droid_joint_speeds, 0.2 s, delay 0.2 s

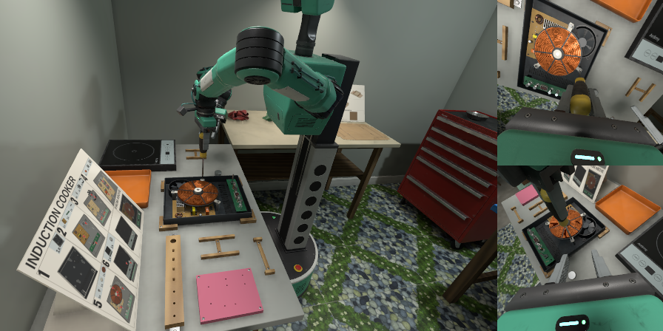R joints 68 38 -86 136 42 -60 42, 428 15 198, 34 61 -71, 87 -49 0, 45. L joints 117 34 -124 124 99 -63 93, 454 138 210, 0 0 -100, 20 -98 0, 29. Torso joints 682. Base. Camera 561 1035 661, -27 -82 -50, -96 24 12

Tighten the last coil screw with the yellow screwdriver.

[0.00, 0.00, 0.00, 0.00, 0.00, 0.00, 0.00, 0.59, -0.01, -0.02, -0.05, 0.00, -0.04, 0.07, 0.65, 1.00, 0.001, 0.000, 0.000, 0.00]
